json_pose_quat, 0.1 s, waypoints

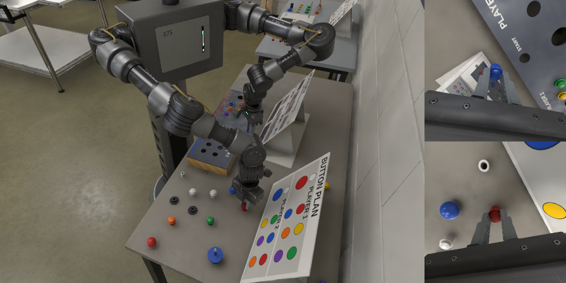R 588 -35 38, 0 0 -100, 98 18 0, 20. L 342 180 116, 0 0 -100, -97 24 0, 20. Base. Camera 975 -429 907, -60 38 -70, 55 83 -1
{"right": {"position": [0.588, -0.035, 0.038], "rotation": [0.002, -0.640, -0.768, 0.000], "gripper": 0.020}, "left": {"position": [0.342, 0.180, 0.116], "rotation": [0.002, -0.616, 0.788, -0.001], "gripper": 0.020}, "base": [0.000, 0.000, 0.000]}

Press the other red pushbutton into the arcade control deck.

{"right": {"position": [0.588, -0.035, 0.039], "rotation": [0.000, -0.639, -0.769, 0.000], "gripper": 0.000}, "left": {"rotation": [0.003, -0.619, 0.785, 0.001], "gripper": 0.000}}
